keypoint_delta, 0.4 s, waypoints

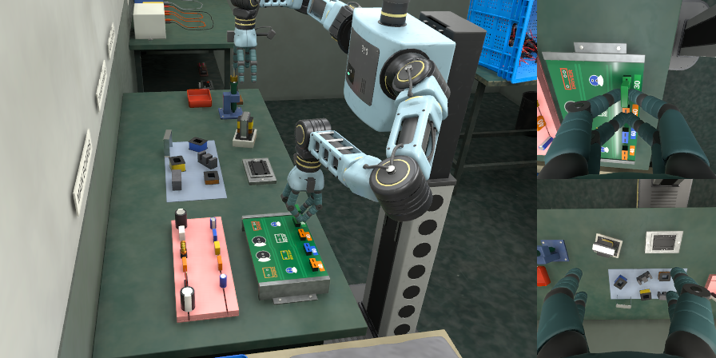R -51 549 1521, 0 100 0, 19 0 -98, 112, tips 19 -66 131, 19 66 131, -19 66 131, -19 -66 131. L 110 741 1052, -6 100 -1, 98 6 20, 3, tips 19 8 131, 19 -11 131, -19 -5 130, -19 5 130. Base. Camera 826, 2 52 85, 100 -4 0

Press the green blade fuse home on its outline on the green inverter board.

R500500500 L500507501497499498506500499t500482491i500530482m500525484r500475484 B500500500
